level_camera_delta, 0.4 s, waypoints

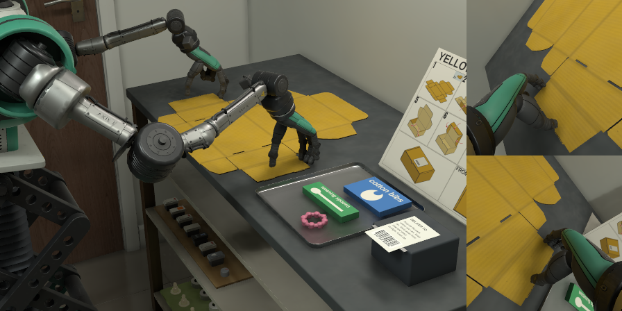R 100 835 1623, -15 98 -12, 78 19 60, 81, tips 15 0 124, 21 96 125, 4 96 125, -12 95 122, -28 96 107. L -112 836 2052, -19 98 -4, -95 -19 -23, 81, tips 15 1 124, 24 -96 125, 7 -95 125, -10 -41 66, -22 -39 60. Base. Camera 1679, -2 45 89, 100 3 0

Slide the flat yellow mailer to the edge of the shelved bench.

R452504476498500502497t500500500i500497501m500497500r500500500l500500500 L450504477499500502497t500500499i500503501m500503501r500500500l500500500 B500500500
